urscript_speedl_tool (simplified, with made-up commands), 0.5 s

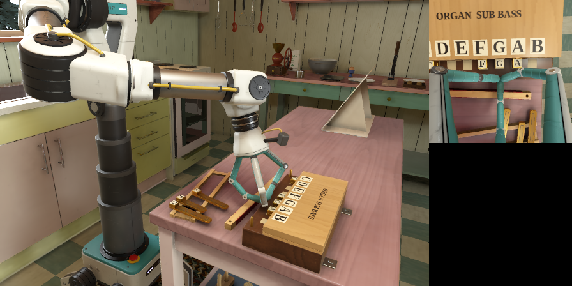R 127 409 638, 26 95 -15, -86 15 -49, 3, tips 0 -9 167, 7 4 167, -7 3 167. Base. Camera 438, 0 35 94, 100 -1 0

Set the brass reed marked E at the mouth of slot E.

speedl(in_tool([-0.118, 0.077, -0.060, -0.12, -0.06, 1.19]), a=5)
rq_move(205)
set_thumb([0.000, -0.030, -0.001])
set_index([0.026, 0.015, -0.001])
set_middle([-0.026, 0.015, -0.001])
set_base([0.001, 0.000, 0.000])
